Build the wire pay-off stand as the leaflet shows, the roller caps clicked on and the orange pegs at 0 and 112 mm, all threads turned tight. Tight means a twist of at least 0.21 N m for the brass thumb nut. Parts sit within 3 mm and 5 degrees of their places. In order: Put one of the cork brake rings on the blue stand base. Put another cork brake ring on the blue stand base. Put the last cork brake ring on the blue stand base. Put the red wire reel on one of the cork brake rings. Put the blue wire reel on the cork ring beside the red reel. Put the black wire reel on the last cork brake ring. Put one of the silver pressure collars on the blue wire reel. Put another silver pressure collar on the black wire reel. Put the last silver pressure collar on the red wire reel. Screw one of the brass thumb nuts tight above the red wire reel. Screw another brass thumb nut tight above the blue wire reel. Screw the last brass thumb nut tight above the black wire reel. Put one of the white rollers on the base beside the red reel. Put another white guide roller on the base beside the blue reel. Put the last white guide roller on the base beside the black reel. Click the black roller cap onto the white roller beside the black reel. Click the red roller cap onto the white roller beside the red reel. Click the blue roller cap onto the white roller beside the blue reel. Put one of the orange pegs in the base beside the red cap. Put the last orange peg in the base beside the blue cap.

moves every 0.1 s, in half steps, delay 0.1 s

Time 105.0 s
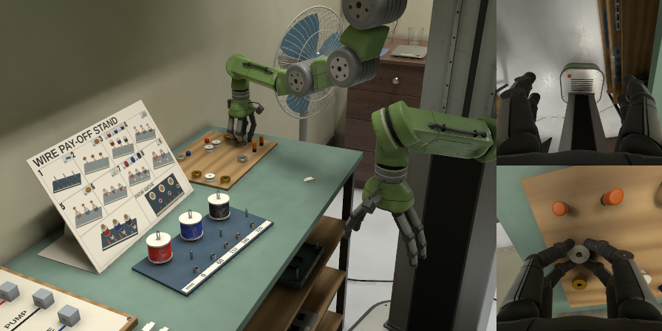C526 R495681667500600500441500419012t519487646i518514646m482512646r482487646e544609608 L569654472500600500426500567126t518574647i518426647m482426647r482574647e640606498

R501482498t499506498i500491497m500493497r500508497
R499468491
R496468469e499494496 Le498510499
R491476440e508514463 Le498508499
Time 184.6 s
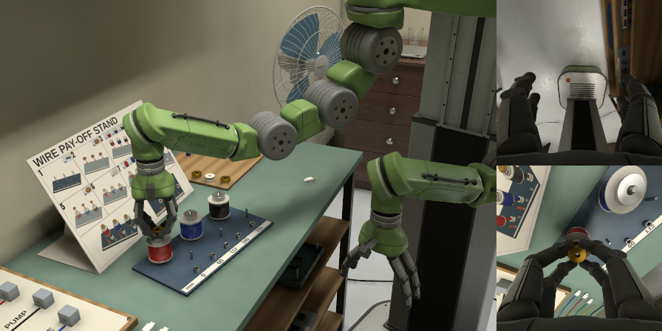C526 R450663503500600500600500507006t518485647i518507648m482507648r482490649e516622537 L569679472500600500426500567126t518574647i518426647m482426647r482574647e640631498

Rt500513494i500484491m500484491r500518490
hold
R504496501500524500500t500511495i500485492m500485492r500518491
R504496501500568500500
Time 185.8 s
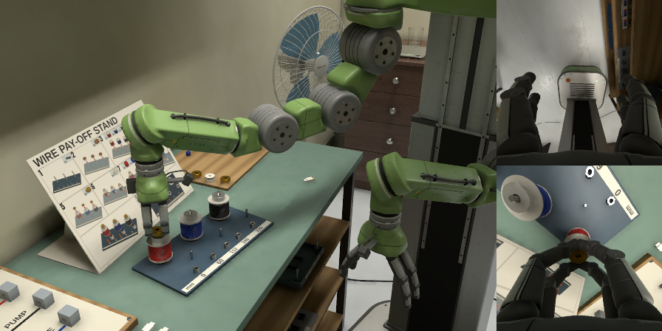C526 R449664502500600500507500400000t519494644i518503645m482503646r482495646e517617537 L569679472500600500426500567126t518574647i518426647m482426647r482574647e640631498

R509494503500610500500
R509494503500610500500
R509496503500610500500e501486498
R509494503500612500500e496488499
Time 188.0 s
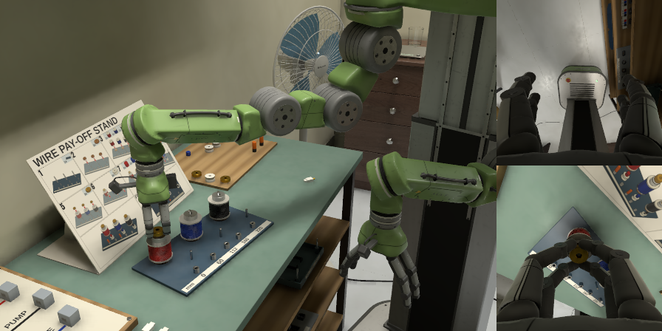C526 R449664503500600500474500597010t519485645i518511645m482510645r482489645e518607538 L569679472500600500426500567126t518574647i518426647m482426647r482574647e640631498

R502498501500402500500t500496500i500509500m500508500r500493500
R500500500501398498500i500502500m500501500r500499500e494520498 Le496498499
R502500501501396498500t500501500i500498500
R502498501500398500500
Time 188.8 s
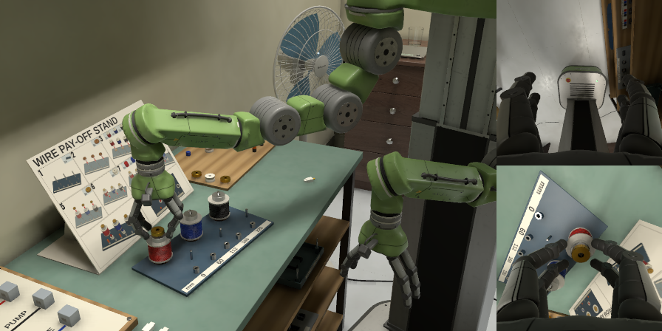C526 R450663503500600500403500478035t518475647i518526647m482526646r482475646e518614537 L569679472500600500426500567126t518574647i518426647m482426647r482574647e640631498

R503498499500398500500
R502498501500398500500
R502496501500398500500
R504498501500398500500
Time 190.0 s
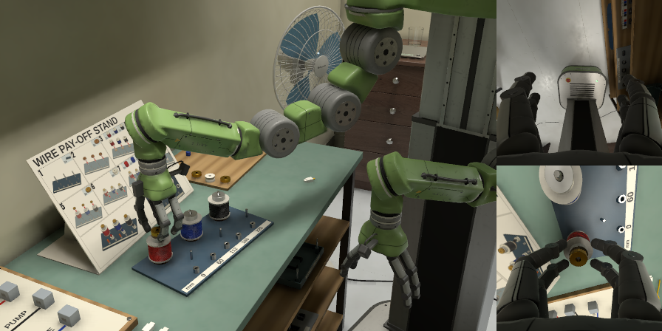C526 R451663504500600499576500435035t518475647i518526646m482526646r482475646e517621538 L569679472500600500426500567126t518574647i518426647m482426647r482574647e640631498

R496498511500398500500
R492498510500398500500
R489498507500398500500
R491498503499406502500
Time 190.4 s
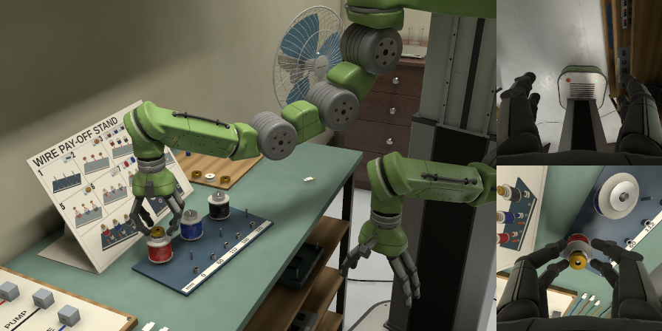C526 R449663506501600500600499505035t518475647i518526646m482526646r482475646e516623538 L569679472500600500426500567126t518574647i518426647m482426647r482574647e640631498

R496498501499440502500
hold
hold
hold
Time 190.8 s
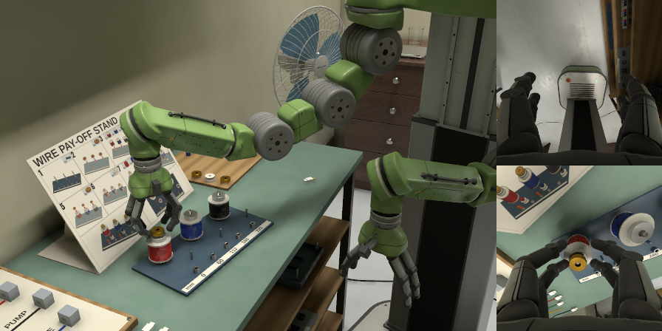C526 R447663507501600500587500549035t518475647i518526646m482526646r482475646e514623538 L569679472500600500426500567126t518574647i518426647m482426647r482574647e640631498

Rm500491501r500510501
Rm500482494r500517494
Rm500482494r500507498
R504498501m500483493r500509499
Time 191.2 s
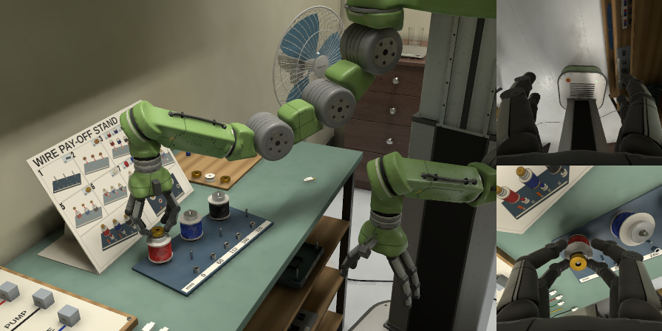C526 R447663506500600500587500549035t518475647i518526646m482518646r482478647e514623538 L569679472500600500426500567126t518574647i518426647m482426647r482574647e640631498

Rm500483493r500517494
hold
hold
hold
hold
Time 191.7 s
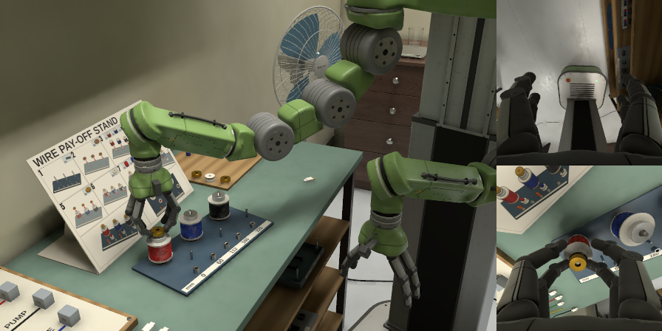C526 R447664507500600500587500549035t518475647i518526646m482517645r482478647e514623538 L569679472500600500426500567126t518574647i518426647m482426647r482574647e640631498

Rm500483493
hold
hold
R504494501
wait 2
R508494503500530500500
R511494504500560500500
R514496503500572500500
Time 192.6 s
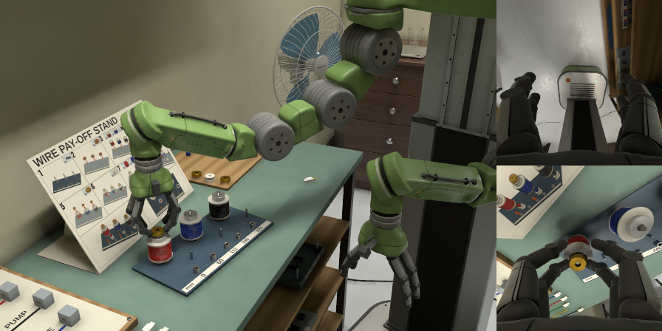C526 R448663507500600500594500535035t518475647i518526646m482517645r482478647e515623538 L569679472500600500426500567126t518574647i518426647m482426647r482574647e640631498

R514496503500574500500
R515494501500576500500
R515494501500574500500
R515496499500574500500
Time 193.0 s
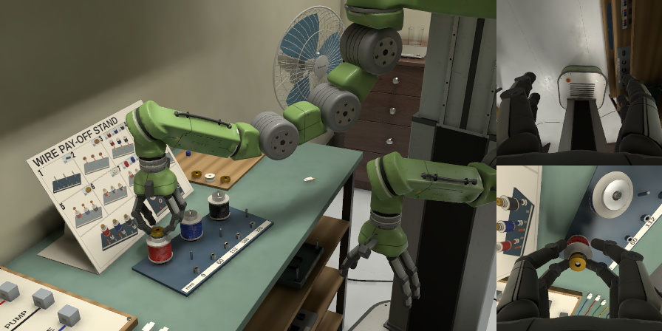C526 R450663507500600500598500480035t518475647i518526646m482517645r482478647e517623539 L569679472500600500426500567126t518574647i518426647m482426647r482574647e640631498

R514496496500574500500
R512496496500574500500
R513496494500574500500
R511496493498576499500e503494497
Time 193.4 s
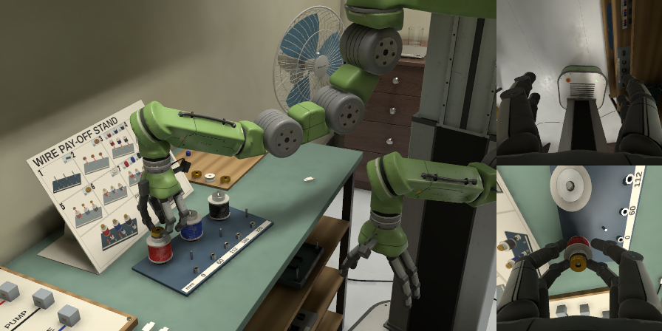C526 R453663506500600500573500431035t518475647i518526646m482517645r482478646e519621539 L569679472500600500426500567126t518574647i518426647m482426647r482574647e640631498

R509496492498576499500e499496496
R508496490500576500500e502490494
R504496489500574500500
R499496489500574500500
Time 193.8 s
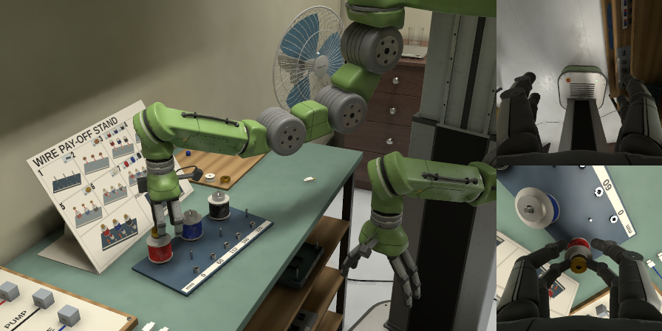C526 R455663504500600500525500403035t518475647i518526646m482518645r482479646e521620539 L569679472500600500426500567126t518574647i518426647m482426647r482574647e640630498

R499496489499576502500
R497496491499576502500
R496498492500576500500
R496498494500576500500
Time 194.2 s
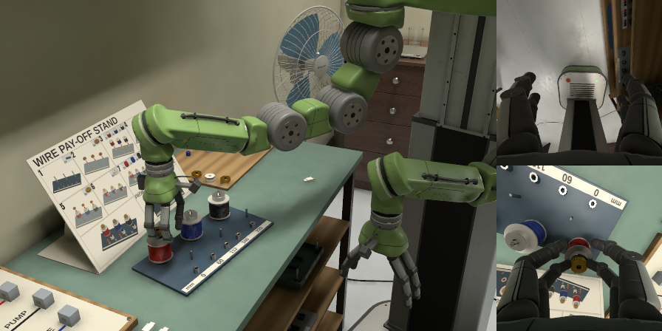C526 R454663501500600500471500404035t518475647i518526646m482518645r482480646e521616537 L569679472500600500426500567126t518574647i518426647m482426647r482574647e640630498

R492498497499576502500
R489498501499576502500r500513495
R489498501500570500500r500512496
R494498504500544500500e491494495
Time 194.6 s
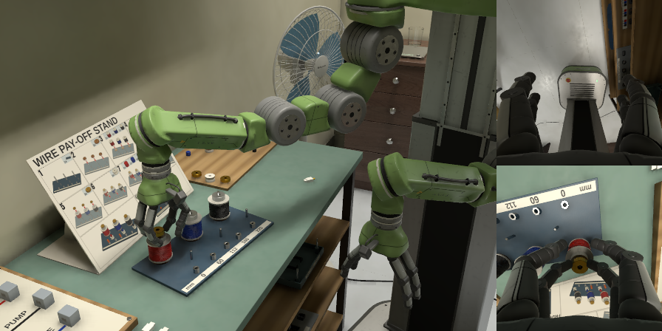C526 R453663498500600500425500434035t518475647i518526646m482519645r482481645e520612536 L569679472500600500426500567126t518574647i518426647m482426647r482574647e640630498

hold
R498498512502504501500m500481492r500511496
hold
hold
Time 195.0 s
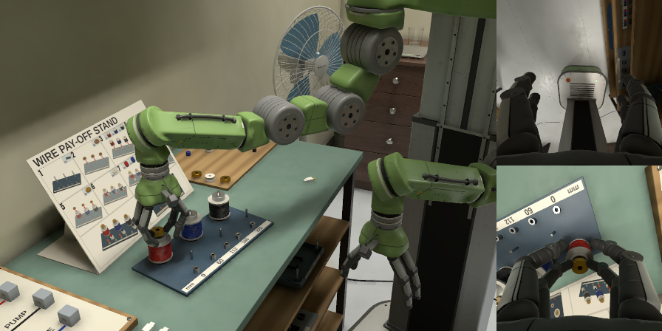C526 R453663497500600500417500444035t518475647i518526646m482519645r482482645e519611536 L569679472500600500426500567126t518574647i518426647m482426647r482574647e640631498

Rm500485494r500508497
Rm500495498r500503499
Rt500499500i500501500m500501500r500499500
Rt500498500i500502500m500501500r500499500
R502500507t500497500i500503500m500500499r500499500
Rt500497500i500503500m500500499r500498500
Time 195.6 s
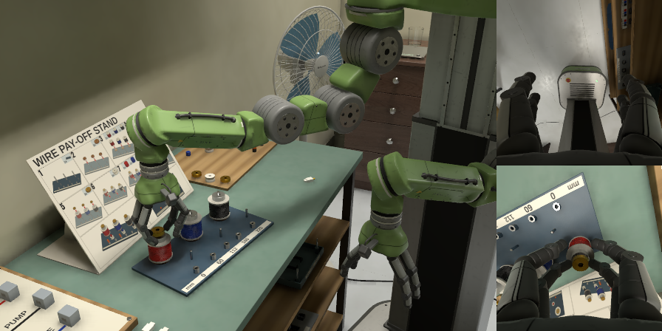C526 R452663499500600500416500445037t518474647i518526647m482523646r482480645e519611536 L569679472500600500426500567126t518574647i518426647m482426647r482574647e640631498

Rt500497500i500503500m500500499r500496500
Rt500499500i500501500
hold
hold
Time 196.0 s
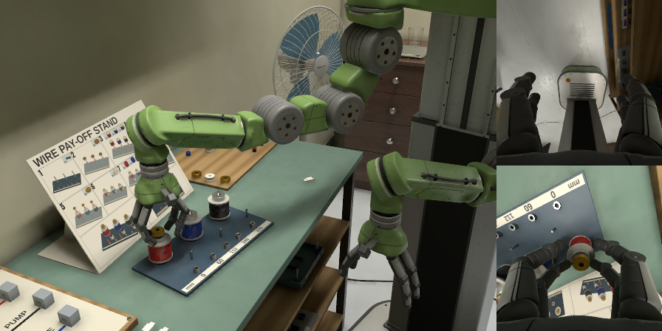C526 R452663499500600500417500445043t518471647i518529647m482524645r482477645e519611536 L569679472500600500426500567126t518574647i518426647m482426647r482574647e640631498

hold
hold
hold
R504496499m500499500
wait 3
R502494501 L502496501
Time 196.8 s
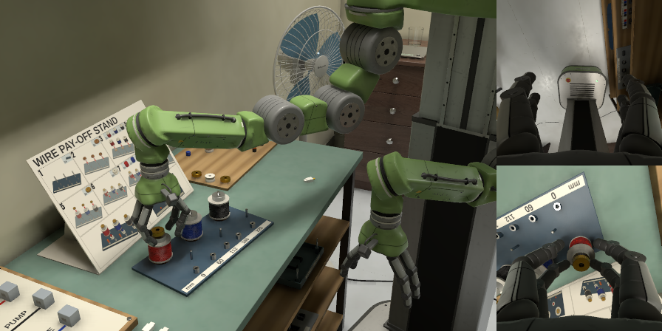C526 R452663499500600500417500445043t518471647i518529647m482524646r482477645e519611536 L569679472500600500426500567126t518574647i518426647m482426647r482574647e640631498

R502484501m500499500e498486499 L502486501e498488499
R502472501e498472499 L504474499e498474499
R502458501m500501500r500499500e498460499 L504460499e498462499
R504448501m500504501r500495501e498454499 L502450501e496456499
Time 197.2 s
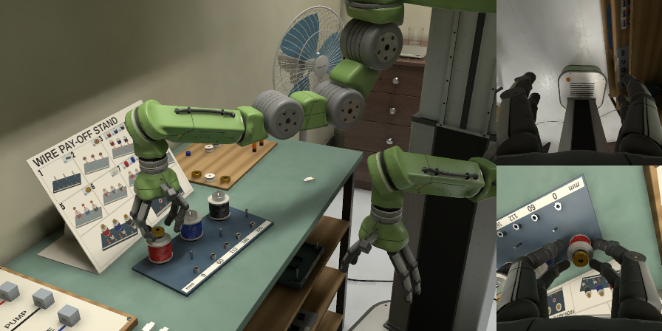C526 R452659499500600500417500445043t518471647i518529647m482524646r482477645e519608536 L569675472500600500426500567126t518574647i518426647m482426647r482574647e640628498

R504442501m500505501e498450499 L502444501e496450499
R504448501r500496501e498450499 L502448501e498450499
R502452501m500503500r500497500e498452499 L502452501e498454499
R502456501e498456499 L502456501e498458499
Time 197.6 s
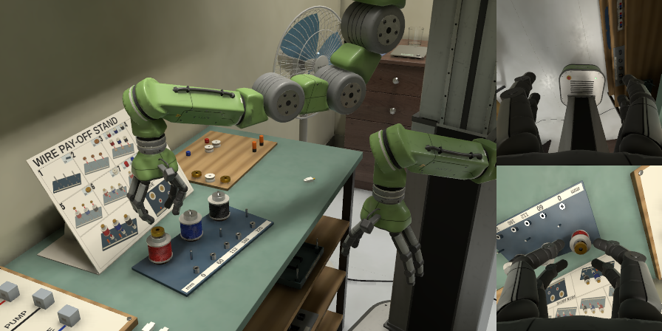C526 R452647499500600500417500445043t518471647i518529647m482528646r482472646e519598536 L569664472500600500426500567126t518574647i518426647m482426647r482574647e640617498

R502456501m500501500r500499500e498458499 L502458501e498458499
R504458501e498460499 L504460499e498458499
R504458501e498458499 L504458499e498460499
R504458501e498458499 L502458501e498460499
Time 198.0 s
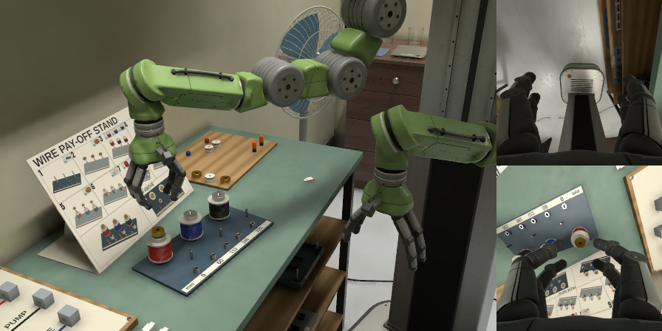C526 R452638499500600500417500445043t518471647i518529647m482529646r482471646e519589536 L569655472500600500426500567126t518574647i518426647m482426647r482574647e640608498

R502458501e498458499 L502460501e498460499
R503458499e498460499 L502460501e498460499
R504464499e498464499 L502464501e498464499
R504476501e500472500 L502476501e500470500
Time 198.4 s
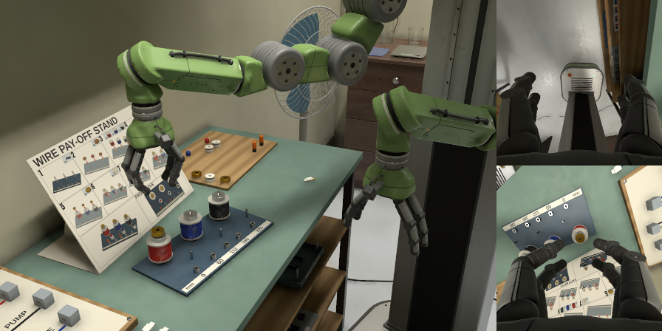C526 R452630499500600500417500445043t518471647i518529647m482529646r482471646e519580536 L569646472500600500426500567126t518574647i518426647m482426647r482574647e640599498

hold
hold
hold
hold
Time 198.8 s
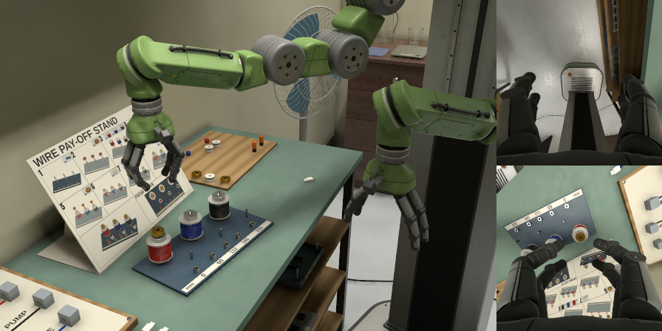C526 R452628499500600500417500445043t518471647i518529647m482529646r482471646e519576536 L569644472500600500426500567126t518574647i518426647m482426647r482574647e640596498

hold
R509504518500494500500
R516514539500488500500
R523526565500482500500 L504498501
R529536582500476500500
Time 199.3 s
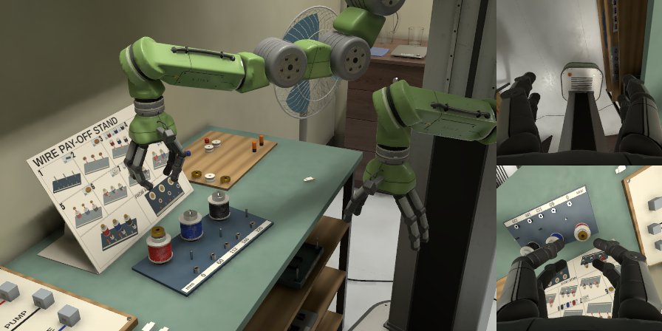C526 R453630503500600500419500441043t518471647i518529647m482529646r482471646e521579538 L569644472500600500426500567126t518574647i518426647m482426647r482574647e640596498

R534542592498472499500
R533542596501470498500
R532544593501472498500
R532544593501472498500
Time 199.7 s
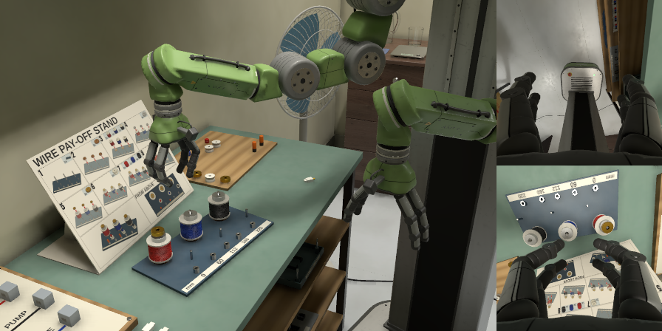C526 R460638522500600499432499426043t518471647i518529647m482529646r482471646e531591550 L569644472500600500426500567126t518574647i518426647m482426647r482574647e640596498

R532544593502470501500
R534544594502470501500
R533544596503472499500
R533542596503472499500
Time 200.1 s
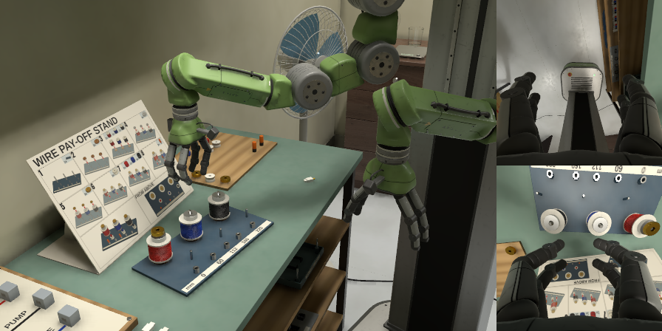C526 R466648542500600499450499413043t518471647i518529647m482529646r482471646e540600559 L569644472500600500426500567126t518574647i518426647m482426647r482574647e640596498

R532542593500472500500
R533544591500472500500
R534544594502472501500
R534542594502472501500
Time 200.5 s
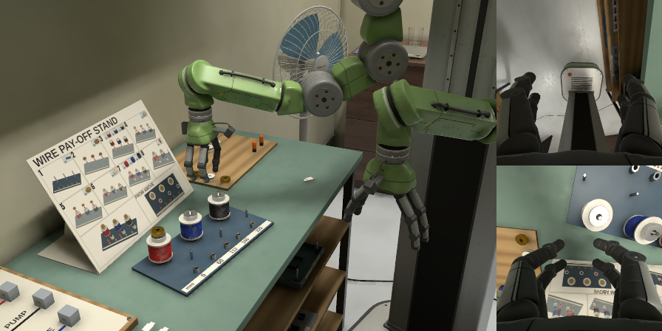C526 R473658562500600499469499405043t518471647i518529647m482529646r482471646e549608567 L569644472500600500426500567126t518574647i518426647m482426647r482574647e640596498

R532542593502470501500
R533542591503472499500
R531538584502474501500
R526532574502478501500
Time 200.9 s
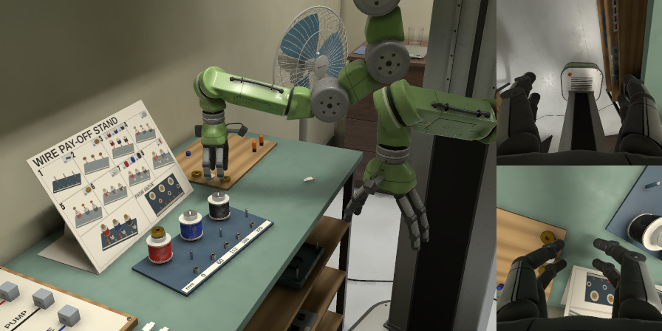C526 R479668583500600499490499400043t518471647i518529647m482529646r482471646e555613571 L569644472500600500426500567126t518574647i518426647m482426647r482574647e640596498

R518524553502484501500
R513514532502490501500
R508504513502494501500
R505498504
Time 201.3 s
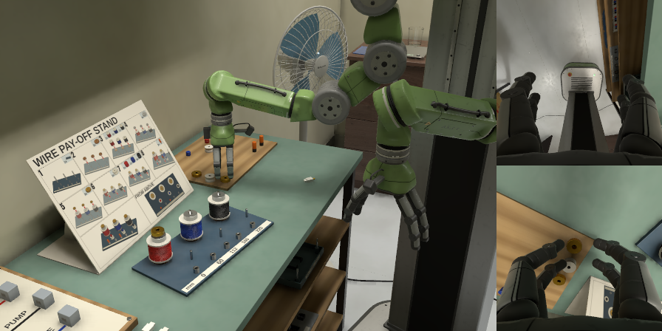C526 R483674595500600499503499400043t518471647i518529647m482529646r482471646e557616574 L569644472500600500426500567126t518574647i518426647m482426647r482574647e640596498

hold
R502498501
hold
hold
hold
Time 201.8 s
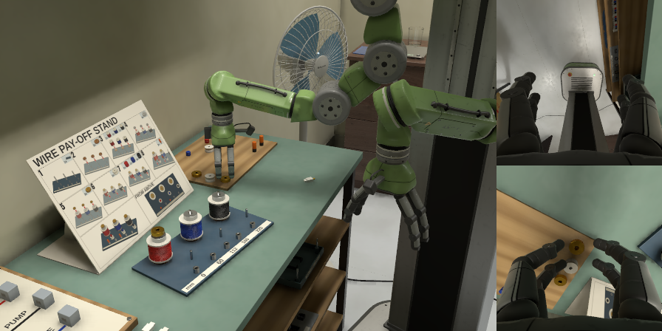C526 R483674596500600500504500400043t518471647i518529647m482529646r482471646e557616574 L569644472500600500426500567126t518574647i518426647m482426647r482574647e640596498

hold
hold
R503500499
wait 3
R503508505t500505500i500495500m500495500r500504500
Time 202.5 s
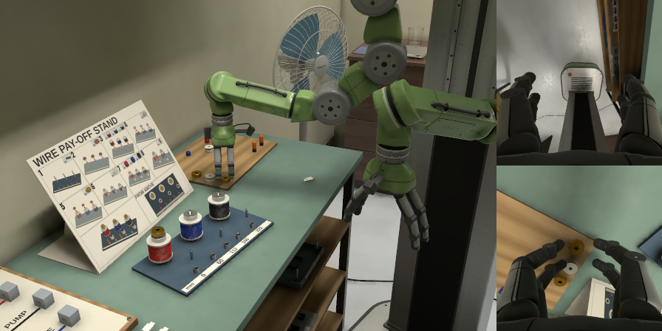C526 R483674595500600500504500400043t518471647i518529647m482529646r482471646e557616574 L569644472500600500426500567126t518574647i518426647m482426647r482574647e640596498

R501518509
R502524507t500505500i500495500r500504500
R501522503t500505500i500495500m500495500r500504500
R502518501t500504500i500495500m500496500r500504500
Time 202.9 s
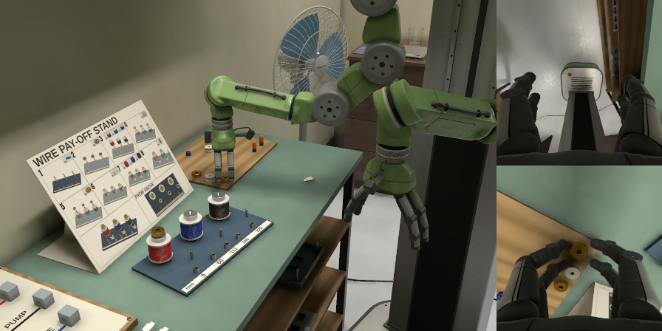C526 R483678597500600500504500400032t518476647i518524647m482525646r482475646e557617574 L569644472500600500426500567126t518574647i518426647m482426647r482574647e640596498

R503512499t500503500m500496500r500504500
R504506499t500503499i500496499m500497499r500503499
Rt500509497i500487496m500487496r500513496
Rt500501500i500499500m500499500r500501500
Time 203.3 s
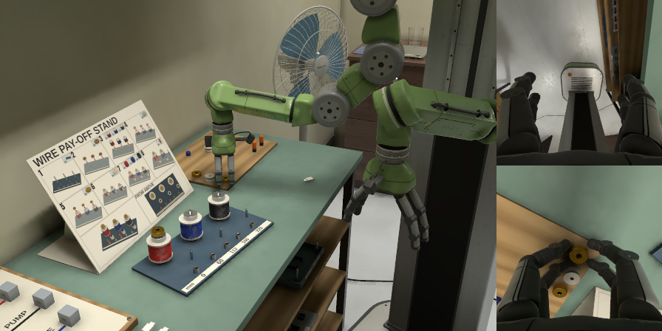C526 R483681597500600500504500400023t518481646i518519646m482520646r482479646e557618574 L569644472500600500426500567126t518574647i518426647m482426647r482574647e640596498

Rt500505499i500493498m500493498r500507498
Rt500498502i500502502m500503502r500497502
Rt500502501i500498502m500499502r500501502
Rt500502501i500499502m500499502r500500502
Rt500504501i500496501m500497501r500503501
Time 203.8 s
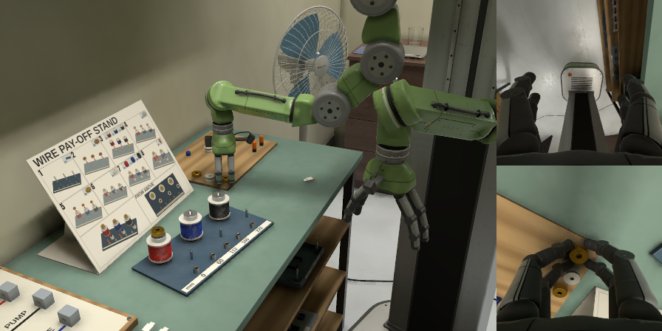C526 R483681597500600500504500400014t518485646i518514647m482516646r482483646e557618574 L569644472500600500426500567126t518574647i518426647m482426647r482574647e640596498

Rt500505500i500494500m500495500r500505500
Rt500505500i500494500m500495500r500505500
Rt500506500i500494500m500495500r500505500
Rt500501500i500497500m500499500r500501500
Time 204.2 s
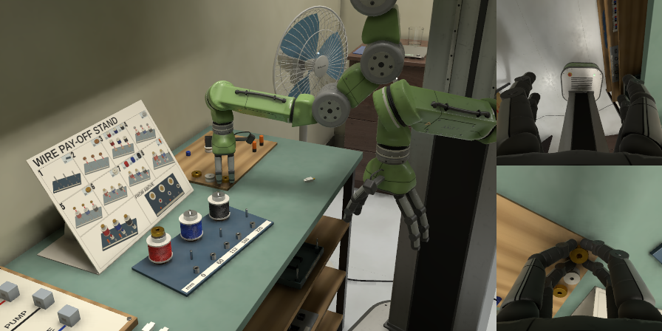C526 R483681597500600500504500400003t518490647i518509647m482511647r482487647e557618574 L569644472500600500426500567126t518574647i518426647m482426647r482574647e640596498

Rt500503498i500494497m500494497r500506497
R502500501t500506496i500489494m500489495r500510495
R502496501t500509496i500487493m500487494r500513494
R502480501t500508496
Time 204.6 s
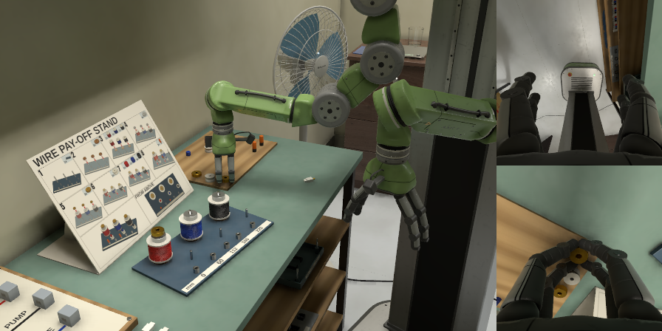C526 R483681597500600500504500400000t519492646i518506646m482508646r482490645e557618574 L569644472500600500426500567126t518574647i518426647m482426647r482574647e640596498

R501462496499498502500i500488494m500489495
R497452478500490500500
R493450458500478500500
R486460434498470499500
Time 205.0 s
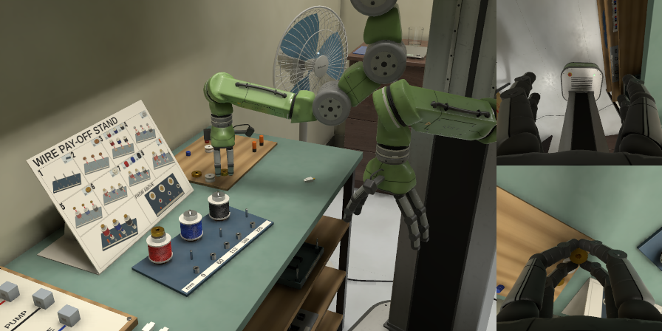C526 R482673594500600500509500400000t519493645i518505646m482507645r482491645e557616574 L569644472500600500426500567126t518574647i518426647m482426647r482574647e640596498

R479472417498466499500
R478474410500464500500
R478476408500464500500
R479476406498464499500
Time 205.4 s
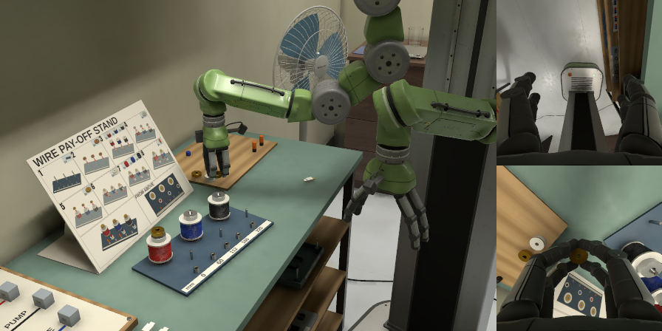C526 R477666573500600500537501407000t519494645i518504645m482506645r482492645e554614569 L569644472500600500426500567126t518574647i518426647m482426647r482574647e640596498

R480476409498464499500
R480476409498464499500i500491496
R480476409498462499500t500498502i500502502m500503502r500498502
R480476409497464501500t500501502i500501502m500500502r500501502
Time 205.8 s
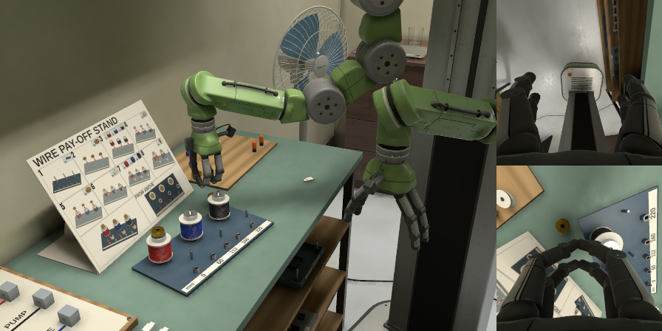C526 R473662556501600500559500419000t519493645i518504645m482505644r482493645e549611565 L569644472500600500426500567126t518574647i518426647m482426647r482574647e640596498

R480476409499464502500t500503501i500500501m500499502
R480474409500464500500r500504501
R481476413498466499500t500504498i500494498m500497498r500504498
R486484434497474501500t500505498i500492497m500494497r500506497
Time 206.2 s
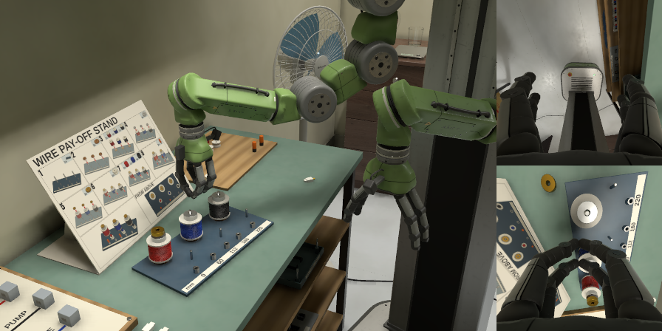C526 R468657536501600501578500438000t519493647i518506647m482506647r482492648e542608558 L569644472500600500426500567126t518574647i518426647m482426647r482574647e640596498

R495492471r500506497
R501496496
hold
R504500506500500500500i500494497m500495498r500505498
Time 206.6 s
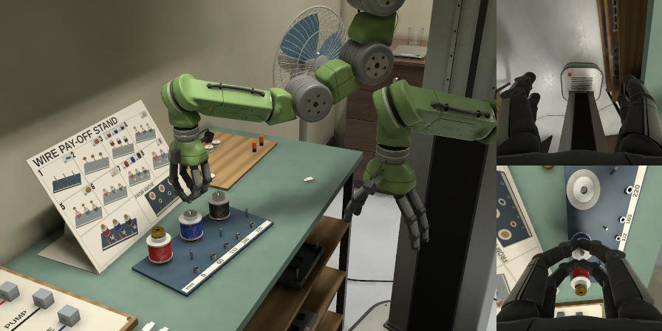C526 R466656530500600500583500444000t519494647i518506647m482506646r482493647e538606555 L569644472500600500426500567126t518574647i518426647m482426647r482574647e640596498

R508504520t500499498i500500498m500500499r500500499
R512508540500498500500t500491499i500509499m500509500r500492500
R516514565499496502500t500486499i500514500m500514500r500487500
R521518587499496502500i500514501
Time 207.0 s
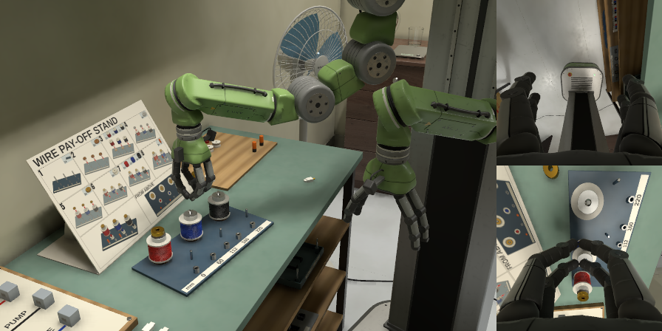C526 R468658536500600500584500446005t519489646i518509646m482510646r482490646e540607556 L569644472500600500426500567126t518574647i518426647m482426647r482574647e640596498

R524520597500496500500t500494500
R526522599500496500500i500503500
R524522597502496501500
R522524590503494499500
